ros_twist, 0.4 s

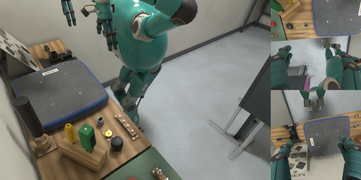R 375 20 1147, 0 -1 -100, 0 100 -1, 124, tips 0 -71 146, 12 70 147, -12 70 147. L 297 325 1159, 0 0 -100, 0 -100 0, 126, tips 0 75 145, 12 -74 147, -12 -74 147. Base. Camera 535 989 1523, -37 -63 -68, -88 48 4

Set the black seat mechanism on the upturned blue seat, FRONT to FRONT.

right_twist: {linear: {x: 0.046, y: -0.155, z: -0.159}, angular: {x: 0.00, y: 0.00, z: 0.06}}
right_gripper: {position: 0.092}
right_thumb: {thumb_x: 0.000, thumb_y: 0.021, thumb_z: 0.001}
right_index: {index_x: 0.000, index_y: -0.034, index_z: 0.001}
right_middle: {middle_x: 0.000, middle_y: -0.034, middle_z: 0.001}
left_twist: {linear: {x: 0.000, y: 0.000, z: 0.000}, angular: {x: 0.00, y: 0.00, z: 0.00}}
left_gripper: {position: 0.126}
left_thumb: {thumb_x: 0.000, thumb_y: 0.000, thumb_z: 0.000}
left_index: {index_x: 0.000, index_y: 0.000, index_z: 0.000}
left_middle: {middle_x: 0.000, middle_y: 0.000, middle_z: 0.000}
cmd_vel: {linear: {x: 0.000, y: 0.000}, angular: {z: 0.000}}
